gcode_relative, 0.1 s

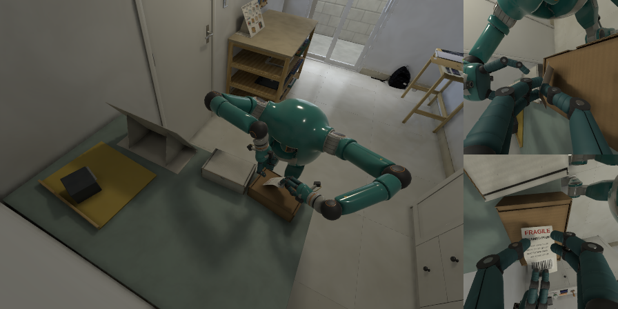R 436 24 1001, -8 32 -94, -99 4 9, 31, tips 0 -25 145, 12 24 147, -12 23 146. L 447 122 1003, -37 -82 -44, 1 47 -88, 0, tips 0 7 145, 12 -4 146, -12 -6 146. Base. Camera 1058 184 1794, -57 -33 -75, -56 82 7

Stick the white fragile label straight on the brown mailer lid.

T1 G91 G1 X0.3 Y4.3 Z-3.3 A0.0 B0.0 C0.0 S31.5
T2 G91 G1 X-0.4 Y3.6 Z-6.8 A0.7 B-0.2 C0.0 S0.0
